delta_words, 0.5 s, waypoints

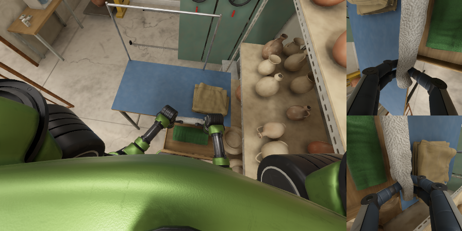R 229 883 280, 8 85 52, 13 -53 84, 7, tips 0 -10 142, 12 15 146, -12 14 145. L -14 883 319, 8 85 53, -14 53 -84, 6, tips 0 10 142, 12 -14 146, -12 -13 145. Base. Camera 1800, 0 93 35, 100 0 0

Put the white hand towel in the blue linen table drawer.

R right 54 down 73 near 12 tipaway 1 close 7t500516492i500483493m500484493 L right 54 down 73 near 13 tipaway 1 close 6t500483492i500517493m500517493 B500500500
